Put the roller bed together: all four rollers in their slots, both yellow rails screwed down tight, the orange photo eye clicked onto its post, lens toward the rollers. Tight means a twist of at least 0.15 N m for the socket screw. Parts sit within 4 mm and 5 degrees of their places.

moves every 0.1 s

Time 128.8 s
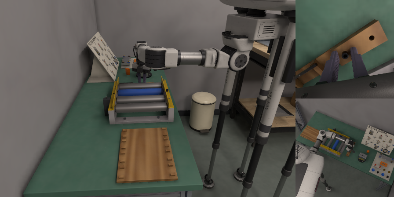C528 R493637551500600500595500468024e511567463

hold
hold
hold
hold
R500498500
R500494500
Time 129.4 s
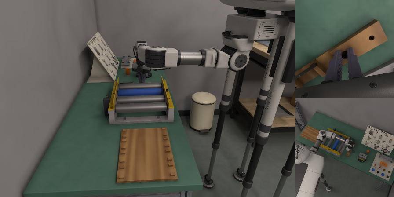C528 R493637551500600500595500468012e511567463

R500484500
R500472500
R500459500
R501451500500499500500
R498452495500495500500
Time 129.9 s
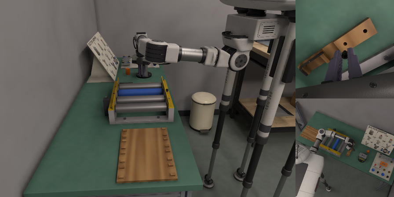C528 R493621551500600500595500469012e512560463

R493461487500488500500
R485475475500479499500
R479487464500469499500
R475496457500463500500
R475499455500461500500
